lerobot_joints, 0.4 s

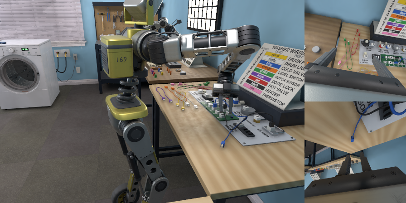R joints 103 37 -131 107 97 -103 7, 326 -310 127, -40 -63 -67, 85 -53 0, 28. L joints 39 77 -18 118 78 -70 16, 482 336 313, 68 -21 -70, -30 -95 0, 110. Torso joints 454. Base. Camera -287 -957 515, 35 85 -39, 92 -38 0
{"right_j1.pos": 102.8, "right_j2.pos": 36.6, "right_j3.pos": -131.2, "right_j4.pos": 106.9, "right_j5.pos": 97.3, "right_j6.pos": -103.1, "right_j7.pos": 7.0, "right_grip.pos": 25, "left_j1.pos": 38.9, "left_j2.pos": 77.1, "left_j3.pos": -17.9, "left_j4.pos": 117.6, "left_j5.pos": 78.2, "left_j6.pos": -69.9, "left_j7.pos": 16.3, "left_grip.pos": 100, "t1.pos": 454.3, "forward.pos": 0.0, "left.pos": 0.0, "turn_left.pos": 0.0}

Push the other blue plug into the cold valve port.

{"right_j1.pos": 101.5, "right_j2.pos": 40.8, "right_j3.pos": -132.1, "right_j4.pos": 105.4, "right_j5.pos": 97.9, "right_j6.pos": -101.4, "right_j7.pos": 9.4, "right_grip.pos": 25, "left_j1.pos": 38.9, "left_j2.pos": 77.0, "left_j3.pos": -17.9, "left_j4.pos": 117.6, "left_j5.pos": 78.1, "left_j6.pos": -69.9, "left_j7.pos": 16.3, "left_grip.pos": 100, "t1.pos": 454.3, "forward.pos": 0.0, "left.pos": 0.0, "turn_left.pos": 0.0}
